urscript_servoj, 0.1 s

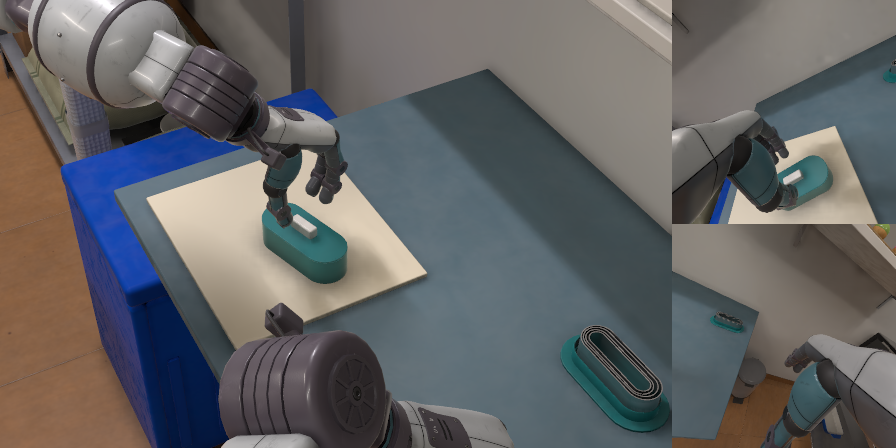R joints 113 54 -70 119 -120 87 -119, 718 -186 254, 0 0 -100, 100 0 0, 119, tips 21 -14 152, 30 130 154, 6 130 155. L joints 105 69 -81 120 46 -86 87, 694 383 107, 0 0 -100, -82 -58 0, 46, tips 22 -25 153, 30 -91 155, 5 -91 155. Torso joints 408. Base. Camera 544 -624 1025, 14 71 -69, 98 -19 0
servoj([1.9657, 0.9389, -1.2231, 2.0723, -2.0882, 1.5216, -2.0748]) # right
rq_move(0) # right
set_thumb([0.021, -0.014, 0.152]) # right
set_index([0.030, 0.130, 0.154]) # right
set_middle([0.006, 0.130, 0.155]) # right
servoj([1.8314, 1.2121, -1.4090, 2.0865, 0.8070, -1.4972, 1.5145]) # left
rq_move(157) # left
set_thumb([0.022, -0.025, 0.153]) # left
set_index([0.030, -0.091, 0.155]) # left
set_middle([0.005, -0.091, 0.155]) # left
set_torso([0.408])
set_base([0.000, 0.000, 0.0000])

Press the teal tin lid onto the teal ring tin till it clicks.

servoj([1.8116, 1.2060, -1.4140, 2.0752, 0.7932, -1.4861, 1.5177]) # left
rq_move(189) # left
set_thumb([0.022, -0.033, 0.153]) # left
set_index([0.030, -0.086, 0.155]) # left
set_middle([0.005, -0.085, 0.155]) # left
set_base([0.000, 0.000, -0.0001])
